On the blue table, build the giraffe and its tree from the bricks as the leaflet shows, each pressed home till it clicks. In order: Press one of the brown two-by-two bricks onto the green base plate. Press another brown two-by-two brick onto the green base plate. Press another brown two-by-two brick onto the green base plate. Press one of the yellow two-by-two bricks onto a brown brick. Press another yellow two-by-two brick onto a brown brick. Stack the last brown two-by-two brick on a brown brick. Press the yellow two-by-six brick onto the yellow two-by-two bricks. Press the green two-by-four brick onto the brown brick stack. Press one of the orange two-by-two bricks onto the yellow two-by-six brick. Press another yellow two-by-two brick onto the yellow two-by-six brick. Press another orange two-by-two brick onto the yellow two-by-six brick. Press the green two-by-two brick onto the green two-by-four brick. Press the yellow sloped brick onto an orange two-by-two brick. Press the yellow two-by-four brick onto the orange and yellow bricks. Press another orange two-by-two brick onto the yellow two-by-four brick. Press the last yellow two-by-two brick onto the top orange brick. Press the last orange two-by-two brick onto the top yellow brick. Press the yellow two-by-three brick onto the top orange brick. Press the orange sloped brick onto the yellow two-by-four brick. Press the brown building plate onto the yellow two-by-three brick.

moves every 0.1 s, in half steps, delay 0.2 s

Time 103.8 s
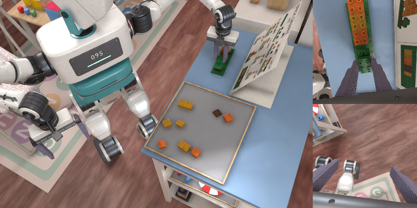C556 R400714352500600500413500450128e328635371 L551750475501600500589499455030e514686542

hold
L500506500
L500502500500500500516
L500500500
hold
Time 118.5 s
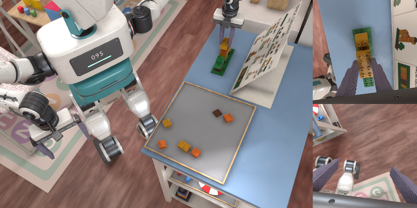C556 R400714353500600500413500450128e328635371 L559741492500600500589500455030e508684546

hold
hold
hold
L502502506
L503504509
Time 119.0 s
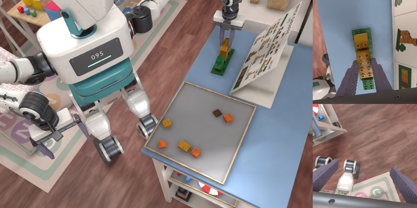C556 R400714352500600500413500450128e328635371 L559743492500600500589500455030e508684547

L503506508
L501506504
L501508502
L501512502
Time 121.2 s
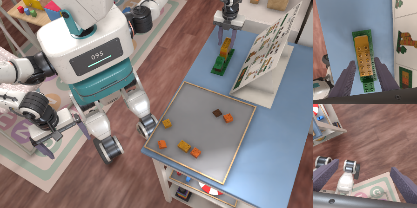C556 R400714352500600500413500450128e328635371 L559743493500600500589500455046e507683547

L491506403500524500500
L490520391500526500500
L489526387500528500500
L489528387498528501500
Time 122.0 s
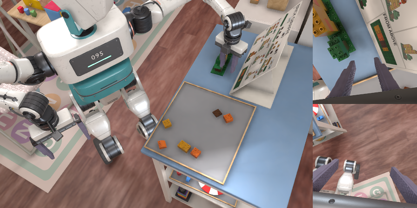C556 R400714352500600500413500450128e329635371 L556745454500600500569500428046e530684524

L489526389497528499500
L489526387497528499500e527508399
L491524388499526498500e518508398
L491522399499524498500e510510405
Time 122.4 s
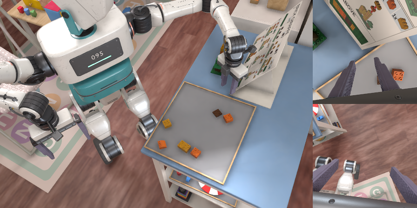C556 R400714353500600500413500450128e328635371 L553751429500600500552501415046e539687502

L490520414498522501500e503510420
L495514440498514501500e500502447
L497508463497508499500e498504467
L500502483e499506485
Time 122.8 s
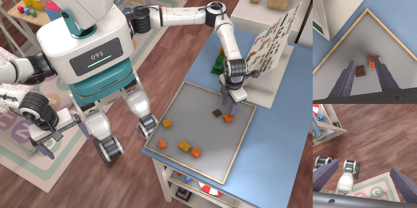C556 R400714352500600500413500450128e329634371 L551756407499600501535501406046e542689481

Le500502500
L500502500500500500500
hold
hold
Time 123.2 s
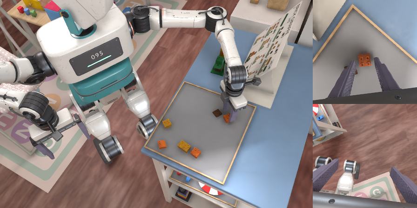C556 R400714353500600500413500450128e329635371 L551757402500600500532500405046e542689477

L501514502
L500528500
L500534500
L500530500500500500460
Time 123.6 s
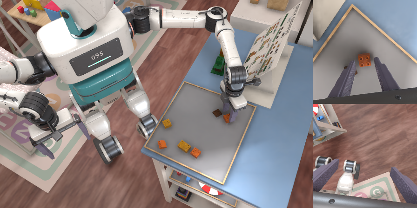C556 R400714352500600500413500450128e328635371 L551758402500600500532500405046e542690476

L500518500500500500460
L500508500500500500460
hold
hold
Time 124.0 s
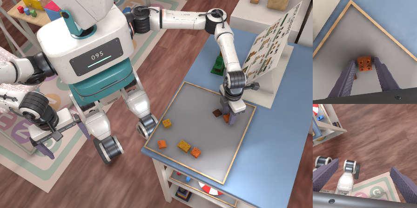C556 R400714352500600500413500450128e328635371 L551764402500600500532500405046e542692476

L500500500500500500468
hold
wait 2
L500486500
L502472506
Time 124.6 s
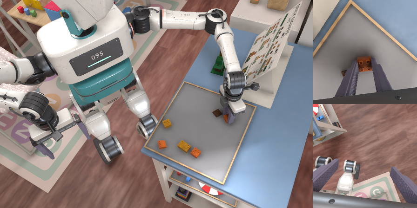C556 R400714352500600500413500450128e328635371 L551765402500600500532500405030e542692476

L504458528500494500500
L503452554500486500500
L506456581500478500500
L508466604500474500500
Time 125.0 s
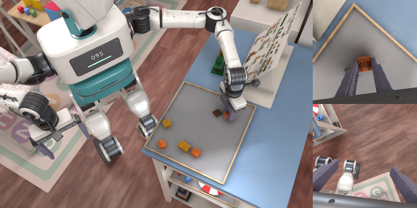C556 R400714352500600500413500450128e328635371 L551759404500600500533500406030e542690479

L509470612501472502500
L509470614501470502500
L509470612503470501500
L507470612503472501500
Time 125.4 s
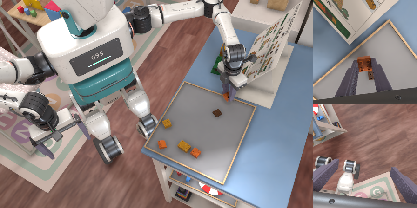C556 R400714353500600500413500450128e328635371 L553751425501600499550499413030e540687500

L507470612501472502500
L509472612500472500500
L509472612502472499500e446498579
L509470612503472501500e443502572
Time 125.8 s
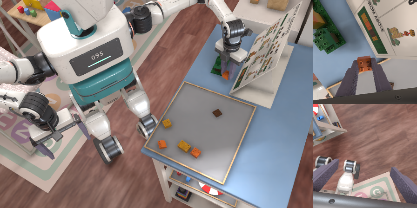C556 R400714352500600500413500450128e328635371 L554744450500600499568499427030e531684521

L508472610501472502500e442504564
L508474605501472502500
L507482589502476499500
L506490568502484499500e458486532
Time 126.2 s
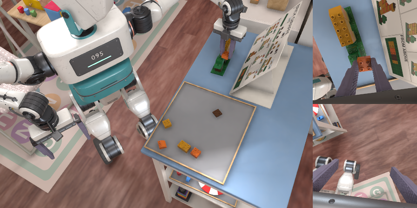C556 R400713352500600500413500450128e328635371 L556738474500600499582499443030e518684538

L504506539502490499500e475480518
L502518516
L501518504
L501510502
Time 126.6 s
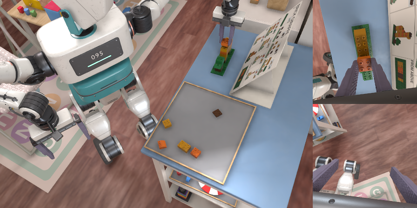C556 R400714353500600500413500450128e328635371 L557736489500600500589500455030e509681546

hold
hold
hold
L501504497
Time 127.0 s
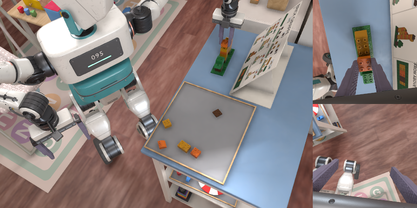C556 R400714352500600500413500450128e328635371 L558738490500600500589500455030e508681546

L499510498
L500512500
L501512502
L501512502
L500516500501500502500
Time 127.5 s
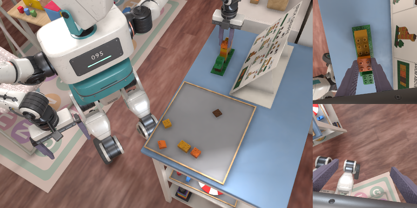C556 R400714352500600500413500450128e328635371 L558740490500600500589500455030e508681546

L500516500
hold
hold
L500506500500500500500
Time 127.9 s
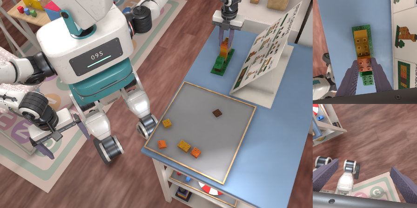C556 R400714352500600500413500450128e329635371 L558741490500600500589500455030e508681546

L500502500500500500516
hold
L500500500
hold
hold
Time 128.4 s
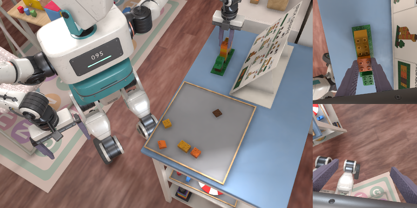C556 R400714352500600500413500450128e329635371 L557741490500600500589500455036e508681546

hold
L500498500
L500486500
L496472495500502500500
L480470475500506500500
L461478452500510500500e516508490
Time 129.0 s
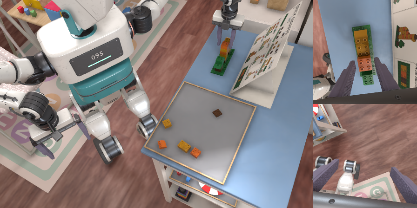C556 R400714352500600500413500450128e328635371 L557740490500600500589500455046e508681546

L442498429500516500500
L430516413500520500500
L424526406500522500500
L423526405498522501500
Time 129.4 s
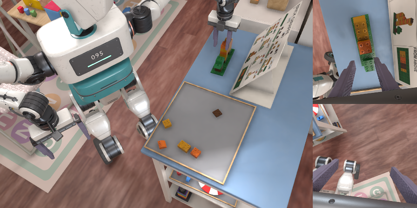C556 R400713353500600500413500450128e329634371 L550736480500600500586500448046e512681544

L423526405499520503500
L423526405499520503500
L420526403498522501500
L420524403498522501500
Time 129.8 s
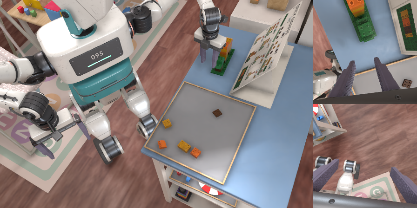C556 R400714353500600500413500450128e329634371 L533741460501600501576500435046e523681533

L421526405499522503500
L423526405498522501500
L423526405498522501500e535520362
L423524405498522501500e522516360
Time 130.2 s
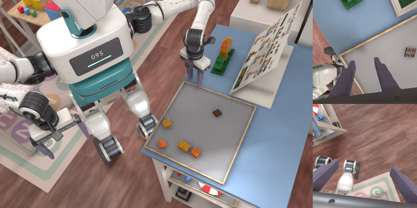C556 R400714352500600500413500450128e329634371 L516747439500600500564500424046e537685510

L423524405498522501500
L421524405498522501500
L427522411498520501500
L435520421498518501500
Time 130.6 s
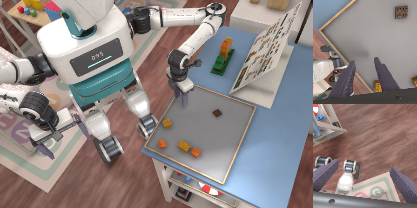C556 R400714352500600500413500450128e328635372 L499752418501600500551500414046e542690479

L454516442499512503500
L473510465498508501500
L488504485498504501500
hold
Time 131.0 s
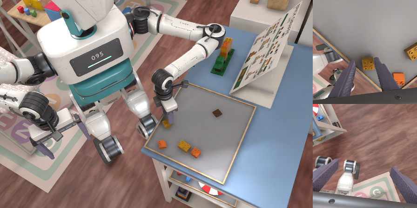C556 R400714352500600500413500450128e329635372 L485757401500600501540500408046e537694455

hold
hold
L500514500
L500530500
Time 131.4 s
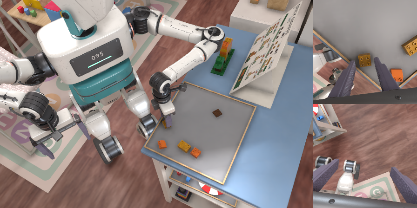C556 R400714352500600500413500450128e328635372 L484757400500600500538500407046e536695453

L500534500
L500528500500502500460
L500518500500502500460
L500508500500500500460
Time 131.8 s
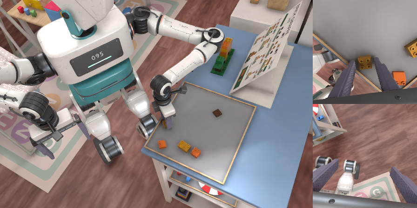C556 R400714352500600500413500450128e328635372 L484762400500600500538500407046e536697454

L500502500500500500460
hold
hold
hold
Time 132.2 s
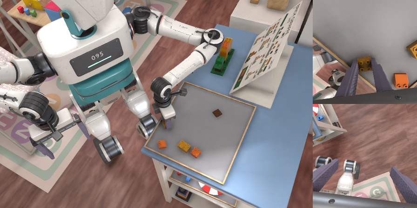C556 R400714352500600500413500450128e328635372 L484765400500600500537500407030e536698454

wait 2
L501484502
L506468506500498500500
L525456529500492500500
L545452554500486500500
L562460577500482500500e530468606
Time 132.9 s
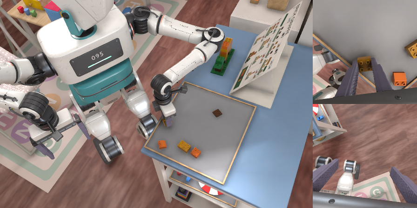C556 R400714352500600500413500450128e328635372 L485760401500600500538500408030e536697454

L573468590502480499500
L578472597502478499500
L580474598502478499500
L580472597503478501500
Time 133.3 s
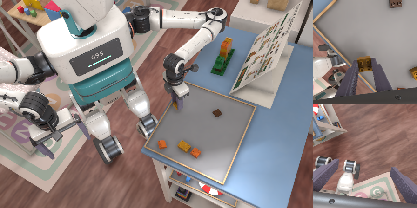C556 R400714352500600500413500450128e328635371 L499752418500600499551499414030e542690476

L580472597503478501500
L580472597502478499500
L578472597502478499500
L580472597502478499500
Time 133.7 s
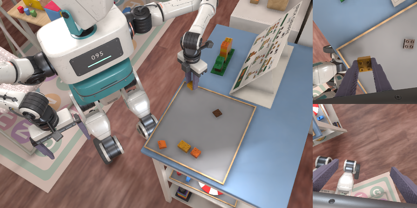C556 R400714352500600500413500450128e328635371 L516745439499600499565500424030e538686508

L580472598502478499500e435490590
L580472597502478499500e438500576
L580474597501478497500
L580474597501478497500
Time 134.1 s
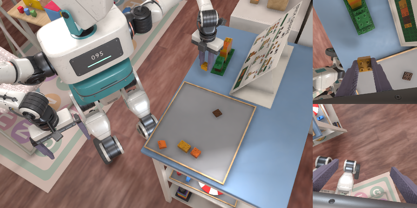C556 R400714352500600500413500450128e328635371 L534739461499600499576500436030e524682532

L577474595502478499500
L569476585502480499500
L559482570502484499500e479480514
L540494545504490499500e491484505
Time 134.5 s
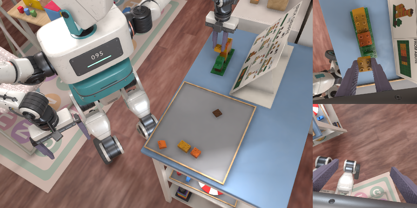C556 R400714353500600500413500450128e328635371 L550733481499600499586500449030e512681543

L521506522
L507510508501498497500
L503508501
L499504498
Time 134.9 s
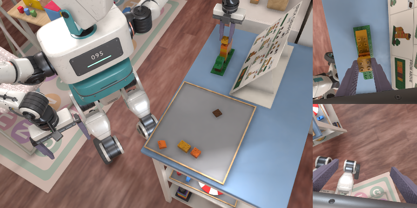C556 R400714352500600500413500450128e328635371 L558733490500600500589500455030e509679545

hold
hold
hold
L500506500
L499510498
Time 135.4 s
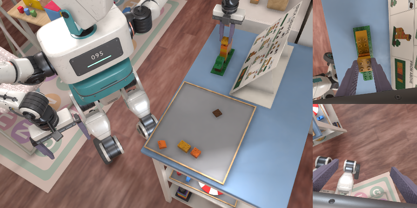C556 R400714352500600500413500450128e329635371 L558733490500600500589500455030e509679546

L500512500
L501512502
L500512500
L500516500501500502500
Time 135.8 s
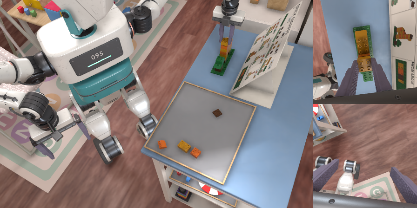C556 R400714352500600500413500450128e329635371 L558735490500600500589500455030e508679546

L500516500
hold
hold
hold
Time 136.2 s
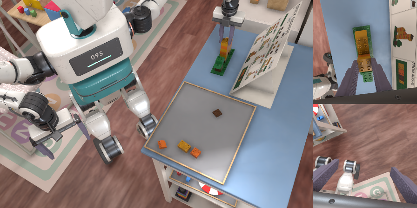C556 R400714352500600500413500450128e329634371 L558736490500600500589500455030e508679546

L500506500
L500502500500500500516
hold
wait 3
L500500500
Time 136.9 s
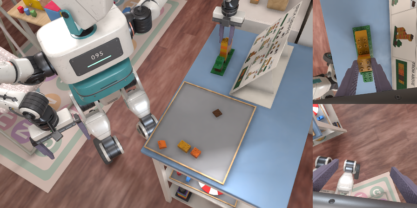C556 R400714352500600500413500450128e328635371 L558736490500600500589500455036e508679546

L500496500
L500486500
L498474494
L490470474500492500500
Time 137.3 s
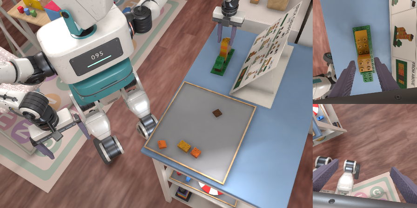C556 R400714352500600500413500450128e328635371 L558736490500600500589500455046e508679546

L482476451500484500500
L475496424500478500500
L467514403500472500500
L463522392500468500500
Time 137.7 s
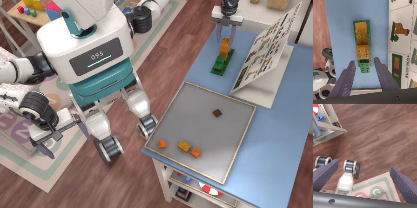C556 R400714352500600500413500450128e329634371 L555730482500600500593500462046e512678543

L460526391498466501500
L460526389498466501500
L460524389498466501500
L462524388498466501500
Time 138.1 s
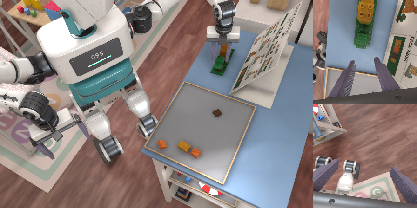C556 R400714352500600500413500450128e329634371 L547735459500600500599500485046e524680532

L462526390498468501500
L462526390498468501500
L460526391498466501500e533524390
L460524391500466500500e524518389
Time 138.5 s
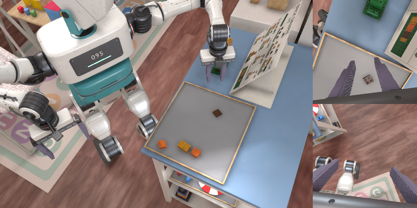C556 R400714352500600500413500450128e329634371 L538741435500600500600500510046e536685511

L462522388499466498500
L462526388497466499500
L460526391497468499500
L460526391498468501500
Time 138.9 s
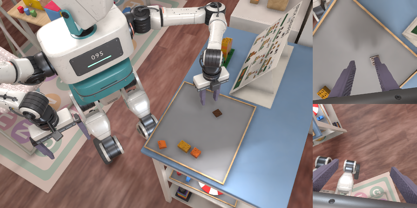C556 R400714352500600500413500450128e329635371 L529746411500600501594500535046e542690486

L462524388498466501500
L462526388497466499500
L463524392497468499500
L466522402497470499500
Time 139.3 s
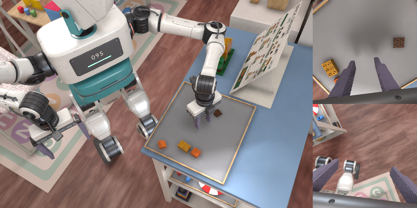C556 R400714352500600500413500450128e329635371 L521752386500600501582500557046e539695461

L471520415497474499500
L479514437497482499500
L488508462498490501500
L496504482498494501500
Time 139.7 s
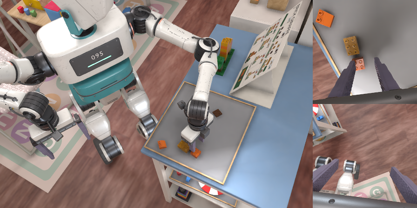C556 R400714352500600500413500450128e329635371 L513757366500600501568500573046e529697441

hold
hold
hold
hold
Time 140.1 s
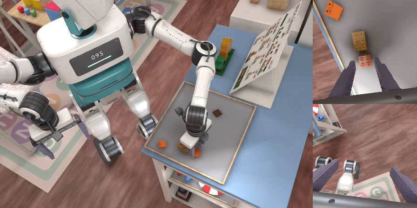C556 R400714352500600500413500450128e329635371 L512757363500600500566500576046e526697436

L500514500
L502528499
L502532499
L500528500500500500460
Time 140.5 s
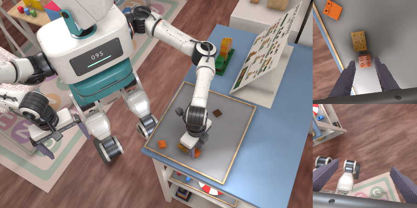C556 R400714352500600500413500450128e329635371 L512759363500600500566500575046e526698437

L500518500500500500460
L500508500500500500460
L500502500500500500460
L500502500500500500490
